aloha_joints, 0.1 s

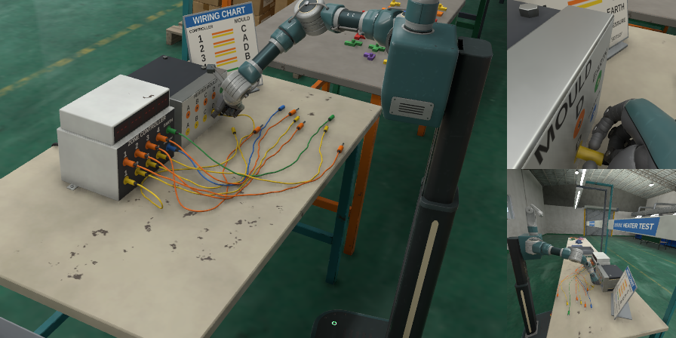R joints 83 31 -124 78 -127 76 -1, 631 -264 892, 50 -2 -87, -20 -97 -9, 4, tips 18 33 105, 20 61 108, 7 43 70, -10 41 61, -21 40 55. Torso joints 805. Base. Camera 108 1688 1948, 16 -83 -53, -97 -24 7
[1.453, 0.549, -2.156, 1.369, -2.222, 1.327, -0.017, 0.04, 0.018, 0.033, 0.105, 0.020, 0.061, 0.108, 0.007, 0.043, 0.070, -0.010, 0.041, 0.061, -0.021, 0.040, 0.055, 0.805, 0.000, 0.000, 0.000]

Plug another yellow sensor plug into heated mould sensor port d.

[1.483, 0.566, -2.152, 1.424, -2.211, 1.370, -0.009, 0.15, 0.017, 0.027, 0.108, 0.017, 0.068, 0.108, 0.007, 0.043, 0.075, -0.010, 0.041, 0.063, -0.021, 0.039, 0.059, 0.805, 0.000, 0.000, 0.000]
